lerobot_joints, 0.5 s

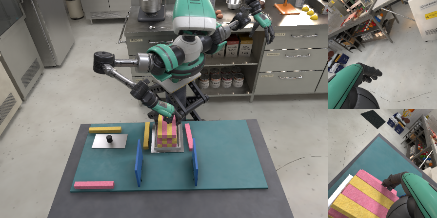R joints 72 121 -52 116 135 -67 -53, 364 -425 114, 0 -2 -100, 67 74 -1, 77, tips 16 1 125, 24 93 126, 6 94 126, -11 43 56, -22 42 51. L joints 132 94 -63 133 -76 103 -139, 337 312 249, 0 0 -100, -100 0 0, 96, tips 15 12 123, 21 -106 124, 4 -106 125, -13 -107 122, -28 -104 102. Torso joints 160. Base. Camera 1005 -956 933, -58 47 -66, 66 75 -5
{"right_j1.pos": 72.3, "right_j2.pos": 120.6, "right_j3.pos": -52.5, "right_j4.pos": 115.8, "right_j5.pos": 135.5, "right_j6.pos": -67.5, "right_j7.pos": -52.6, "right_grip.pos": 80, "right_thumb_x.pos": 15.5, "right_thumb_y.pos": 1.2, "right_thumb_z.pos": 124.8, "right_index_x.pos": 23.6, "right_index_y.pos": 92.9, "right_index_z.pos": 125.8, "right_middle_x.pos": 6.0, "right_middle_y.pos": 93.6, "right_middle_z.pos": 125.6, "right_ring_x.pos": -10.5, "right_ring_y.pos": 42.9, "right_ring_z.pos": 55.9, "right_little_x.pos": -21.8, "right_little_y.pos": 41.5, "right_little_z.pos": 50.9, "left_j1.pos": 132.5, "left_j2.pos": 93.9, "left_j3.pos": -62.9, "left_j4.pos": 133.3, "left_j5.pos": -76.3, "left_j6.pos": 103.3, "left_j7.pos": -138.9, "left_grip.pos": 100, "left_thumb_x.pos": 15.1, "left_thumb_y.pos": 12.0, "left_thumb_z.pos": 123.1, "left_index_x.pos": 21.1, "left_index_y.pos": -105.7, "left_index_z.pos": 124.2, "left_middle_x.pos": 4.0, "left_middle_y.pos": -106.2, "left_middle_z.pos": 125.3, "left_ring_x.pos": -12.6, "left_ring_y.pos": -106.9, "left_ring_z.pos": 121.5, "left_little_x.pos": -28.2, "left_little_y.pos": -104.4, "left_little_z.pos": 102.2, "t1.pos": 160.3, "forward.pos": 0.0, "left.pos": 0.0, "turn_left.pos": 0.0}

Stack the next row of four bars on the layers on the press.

{"right_j1.pos": 72.8, "right_j2.pos": 121.7, "right_j3.pos": -55.0, "right_j4.pos": 117.8, "right_j5.pos": 134.2, "right_j6.pos": -64.3, "right_j7.pos": -53.8, "right_grip.pos": 64, "right_thumb_x.pos": 15.8, "right_thumb_y.pos": 11.6, "right_thumb_z.pos": 125.0, "right_index_x.pos": 23.3, "right_index_y.pos": 86.2, "right_index_z.pos": 126.5, "right_middle_x.pos": 5.4, "right_middle_y.pos": 89.8, "right_middle_z.pos": 125.5, "right_ring_x.pos": -10.7, "right_ring_y.pos": 43.2, "right_ring_z.pos": 55.7, "right_little_x.pos": -21.3, "right_little_y.pos": 41.3, "right_little_z.pos": 51.1, "left_j1.pos": 132.5, "left_j2.pos": 93.9, "left_j3.pos": -62.9, "left_j4.pos": 133.3, "left_j5.pos": -76.3, "left_j6.pos": 103.3, "left_j7.pos": -138.9, "left_grip.pos": 100, "left_thumb_x.pos": 15.0, "left_thumb_y.pos": 12.0, "left_thumb_z.pos": 123.1, "left_index_x.pos": 21.1, "left_index_y.pos": -105.7, "left_index_z.pos": 124.2, "left_middle_x.pos": 3.9, "left_middle_y.pos": -106.2, "left_middle_z.pos": 125.3, "left_ring_x.pos": -12.6, "left_ring_y.pos": -106.9, "left_ring_z.pos": 121.5, "left_little_x.pos": -28.2, "left_little_y.pos": -104.4, "left_little_z.pos": 102.2, "t1.pos": 160.3, "forward.pos": 0.0, "left.pos": 0.0, "turn_left.pos": 0.0}
